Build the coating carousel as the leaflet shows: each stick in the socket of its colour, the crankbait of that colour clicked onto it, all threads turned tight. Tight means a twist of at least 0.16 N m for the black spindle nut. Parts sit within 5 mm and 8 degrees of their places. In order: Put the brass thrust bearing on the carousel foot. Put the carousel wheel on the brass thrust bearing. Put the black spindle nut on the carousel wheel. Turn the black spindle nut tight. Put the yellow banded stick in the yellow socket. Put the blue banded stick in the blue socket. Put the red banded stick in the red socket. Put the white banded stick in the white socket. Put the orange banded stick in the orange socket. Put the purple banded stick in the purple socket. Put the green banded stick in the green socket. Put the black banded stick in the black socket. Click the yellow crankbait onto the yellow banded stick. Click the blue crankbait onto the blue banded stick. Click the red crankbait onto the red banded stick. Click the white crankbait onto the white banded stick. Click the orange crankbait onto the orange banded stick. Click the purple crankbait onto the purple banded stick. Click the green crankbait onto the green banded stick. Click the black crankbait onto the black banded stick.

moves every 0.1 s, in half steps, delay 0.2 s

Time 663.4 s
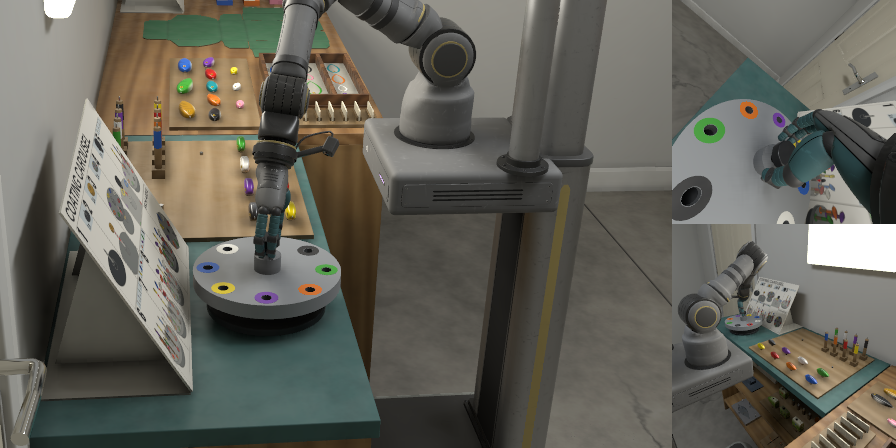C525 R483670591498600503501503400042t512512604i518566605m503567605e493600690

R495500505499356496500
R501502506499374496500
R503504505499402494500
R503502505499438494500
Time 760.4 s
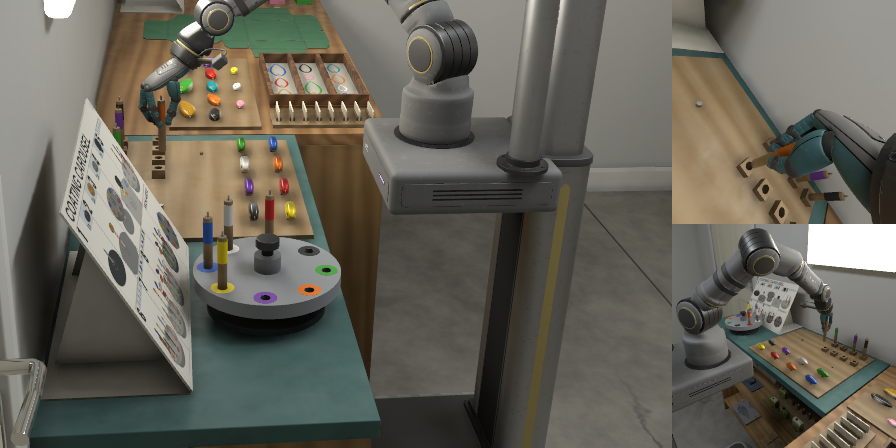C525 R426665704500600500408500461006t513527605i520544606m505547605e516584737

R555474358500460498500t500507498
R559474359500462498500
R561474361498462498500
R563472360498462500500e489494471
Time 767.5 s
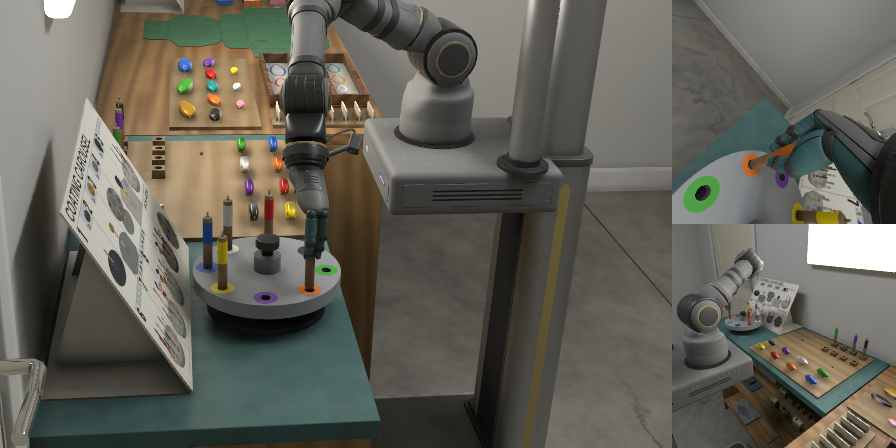C525 R498665576496600498512499401006t513527604i520544606m505547606e500595678

R499508504
hold
hold
hold
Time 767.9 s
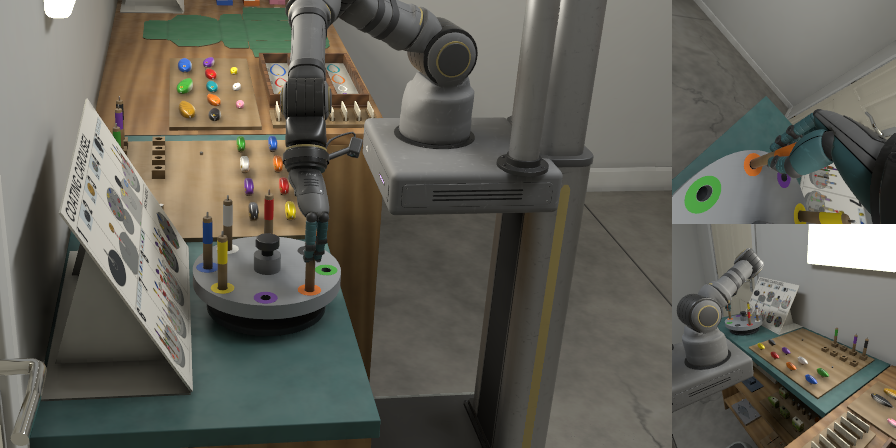C525 R498666576496600498512499401006t513527605i520544606m505547606e500595677

hold
R500508502
R500518502t499505498i500498499m500497498
R500522502t500502500i500499500m500499500
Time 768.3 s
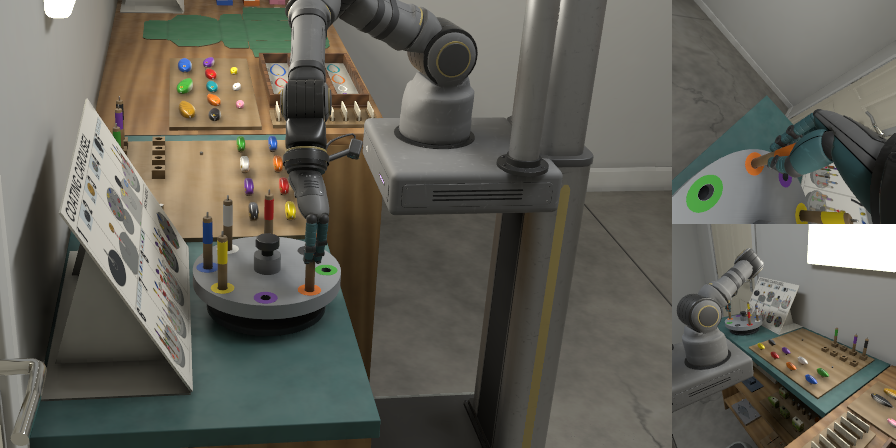C525 R498666577496600498512499401006t513527605i520544606m505547606e500595677

R500518502t500499500i500501500m500501500
R500510502t500498500i500502500m500501500
Rt500498500i500503500m500502500
Rt500498500i500503500m500503500
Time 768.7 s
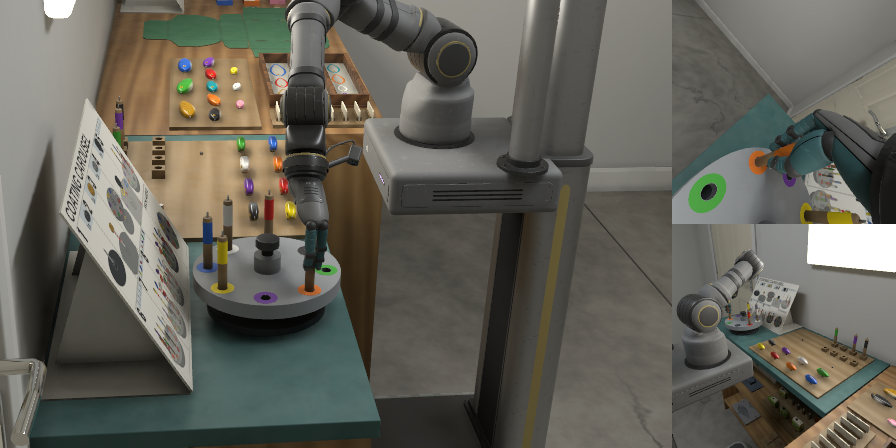C525 R498669577496600498512499401008t513526605i521545606m505548606e499596677

R500496502t500495500i499507500m500506500
R500480502t500494499i499511499m500508499
R500456502t500497499
R498424502i500506499
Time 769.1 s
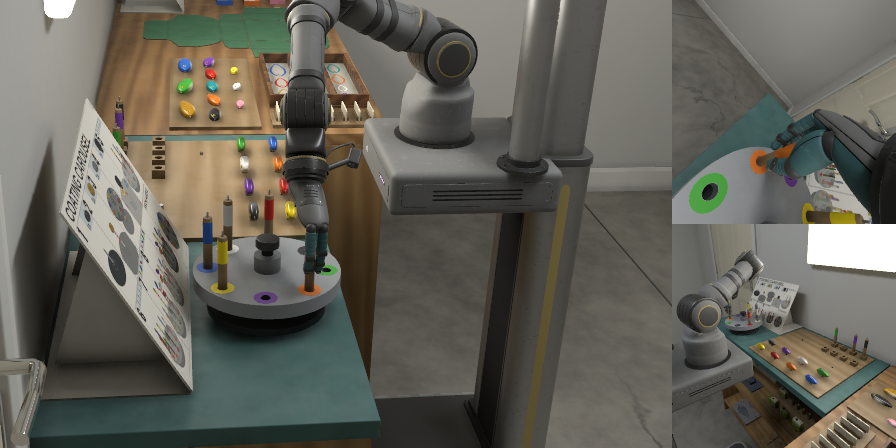C525 R498670577496600498512499401013t512524605i521548606m505551606e499596677

R497398504t500501500i500502500
R494394509500504500500
R490404518500506500500
R478430540500512500500
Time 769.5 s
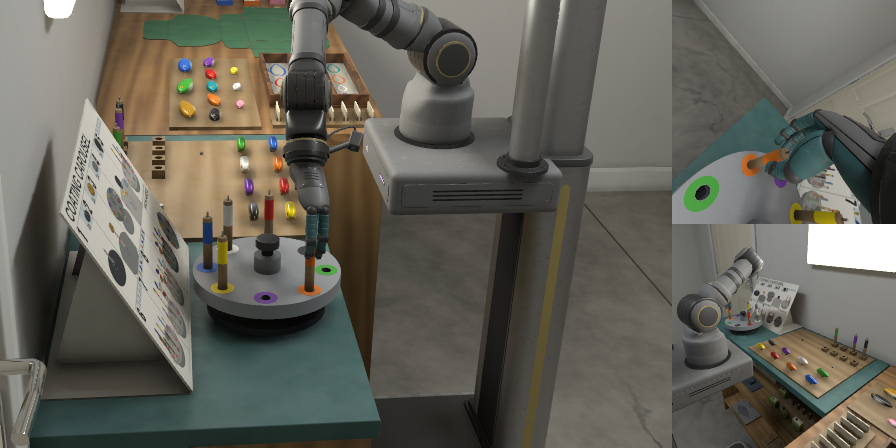C525 R498659577496600498512499401024t512521604i520557605m505557605e501592679

R460458565500520500500m501500500
R440478594500530500500e512456582
R428490614500536500500
R419496627500540500500
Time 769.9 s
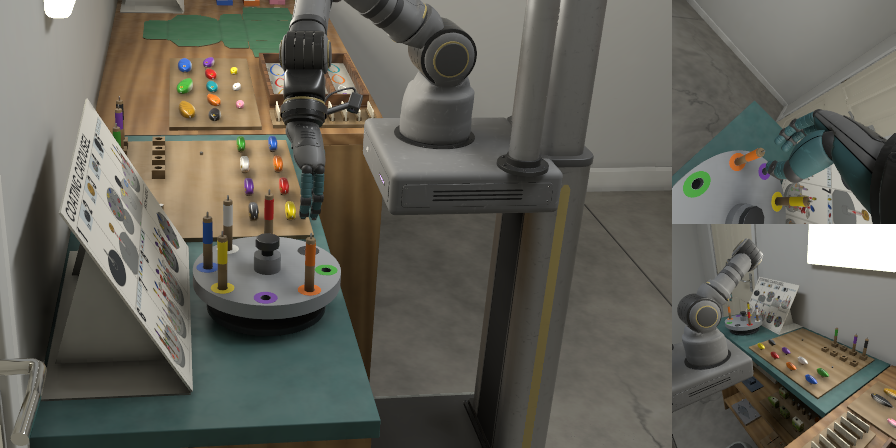C525 R495649581496600498507499400024t512521604i520557605m505558605e503587684

R416500632500542500500
R416502634500542498500
R416504634500542498500
R416504634500544498500
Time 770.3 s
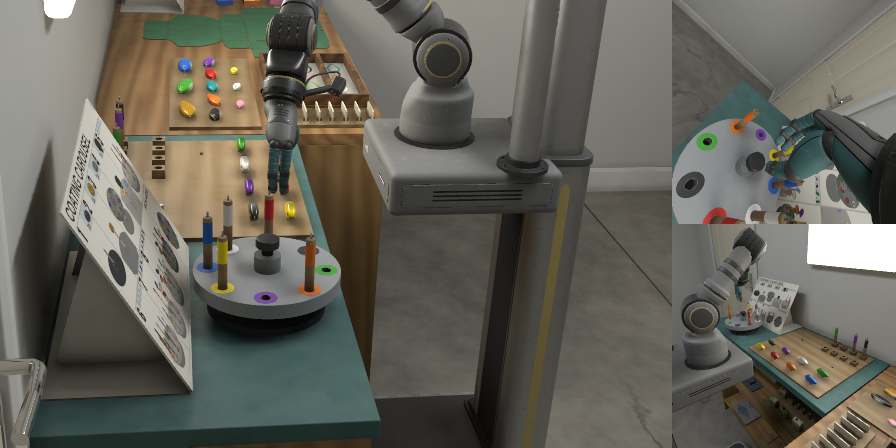C525 R484648598495600499487498401024t512521604i520557605m506558605e506579699

R415506636500544498500
R416506634500544500500e538482563
R416508634500542500500e533488558
R416508634500542500500
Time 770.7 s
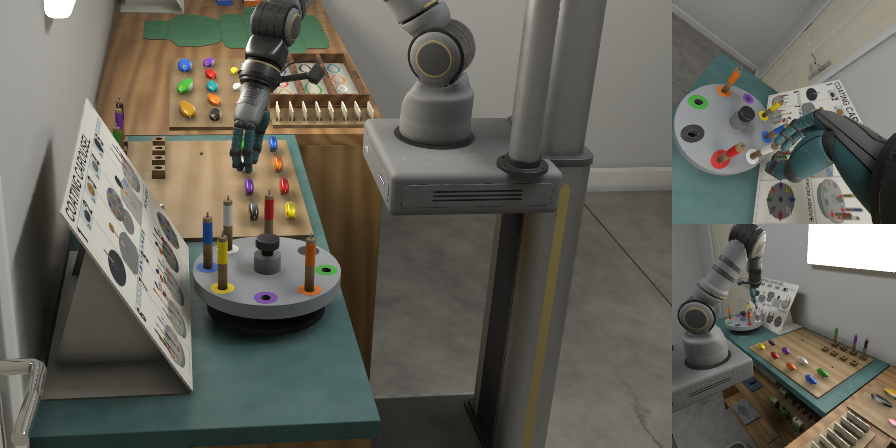C525 R470648621496600499462498408024t512521604i520557605m506558605e514574713

R416508634500542498500
R414506634500544498500
R414506634500544498500
R414506634500544500500
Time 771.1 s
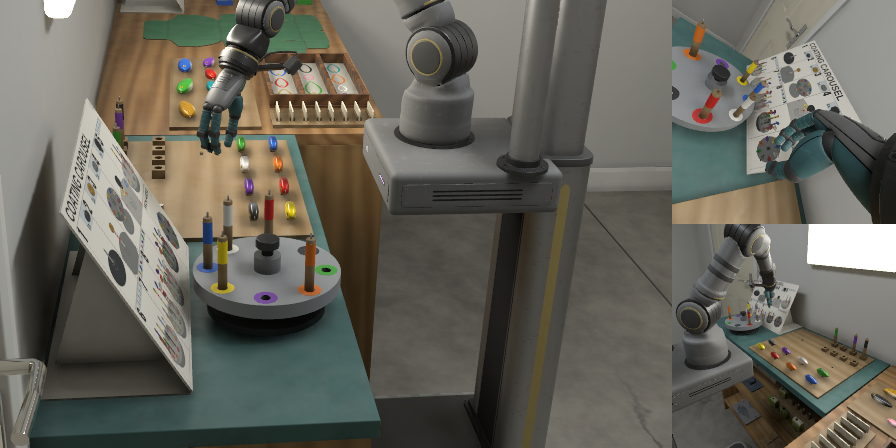C525 R457650641496600500442497418024t512521604i520557605m506558605e518573721

R415508636500544500500
R415508636500544500500
R416508634500542500500
R414508634500542498500e491518525
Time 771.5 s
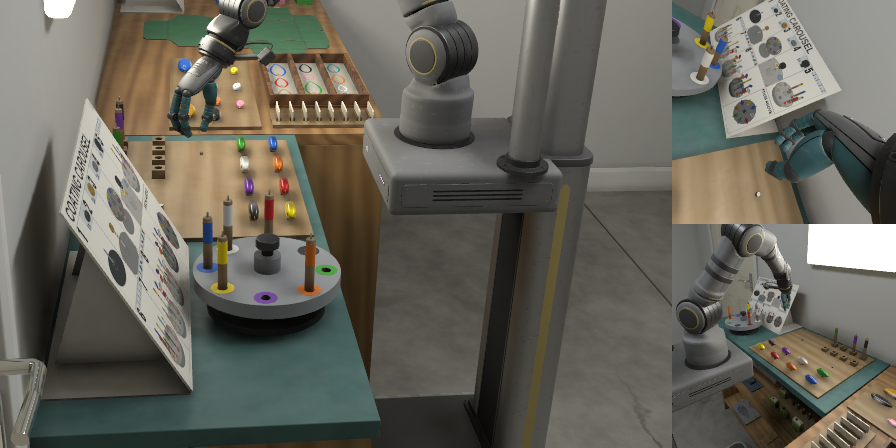C525 R444651662497600500425498434024t512521604i520557605m506558605e520573725

R414508634500542498500e485520524
R414508634500544498500e480524520
R416506634500544500500
R416506634500544500500
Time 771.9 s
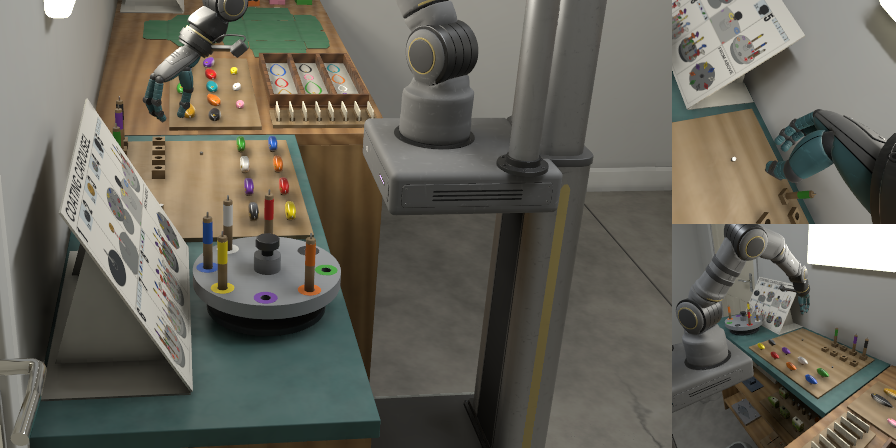C525 R431652682498600500412498452024t512521604i520557605m506558605e518576728

R416506634500544500500
R414508634500544500500
R414508632500542500500
R417508630500542498500
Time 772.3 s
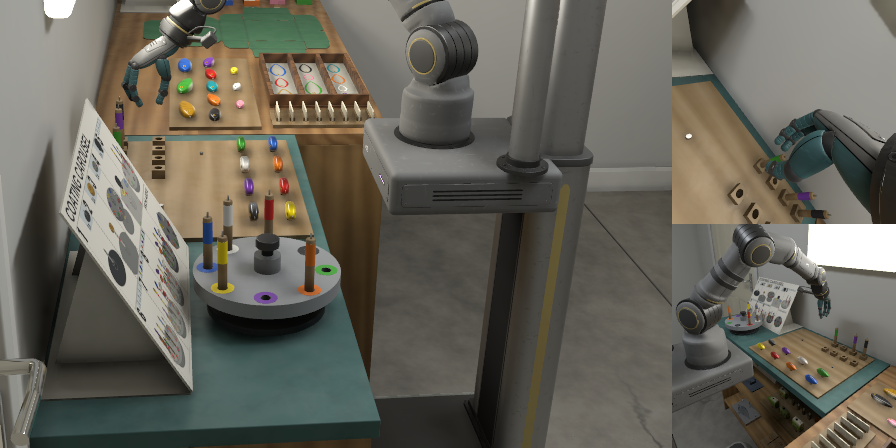C525 R420653700499600500404499471024t512521604i520557605m506558605e515579730

R422510625500540498500
R434518605500534500500
R449528581500526500500
R467538551502518500500
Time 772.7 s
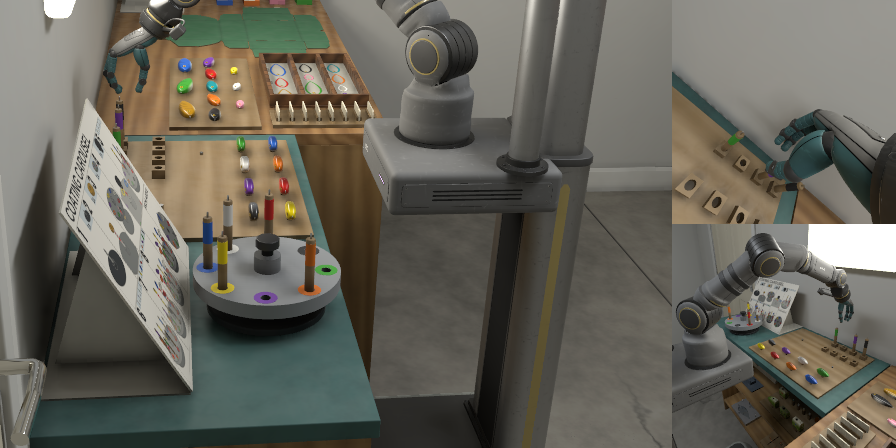C525 R407654720500600500400500492024t512521604i520557605m506558605e508587732

R480542527
R491534513
hold
R500510502
